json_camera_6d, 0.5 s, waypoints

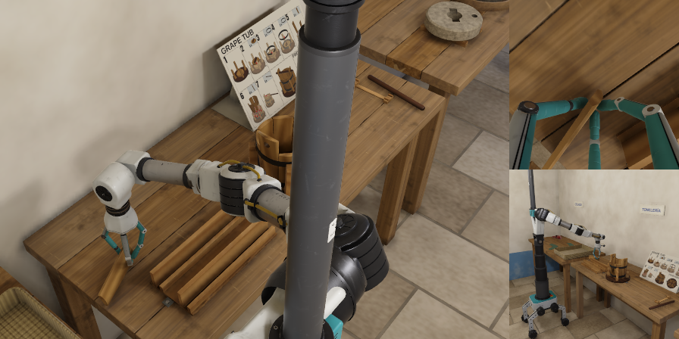R -338 238 1765, 0 70 71, 96 20 -20, 11, tips 0 -16 199, 7 6 198, -8 5 198. Base. Camera 1459, 0 -70 -71
{"arm": {"position": [-0.338, 0.238, 1.765], "rotation": [0.288, -0.683, 0.671, 0.958, 0.205, -0.202], "gripper": 0.011, "thumb": [0.000, -0.016, 0.199], "index": [0.007, 0.006, 0.198], "middle": [-0.008, 0.005, 0.198]}, "base": [0.000, 0.000, 0.000]}

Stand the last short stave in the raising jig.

{"arm": {"position": [-0.352, 0.220, 1.682], "rotation": [0.287, -0.682, 0.673, 0.958, 0.204, -0.202], "gripper": 0.001, "thumb": [0.000, -0.011, 0.198], "index": [0.013, 0.005, 0.199], "middle": [-0.011, 0.004, 0.198]}, "base": [0.000, 0.001, 0.000]}
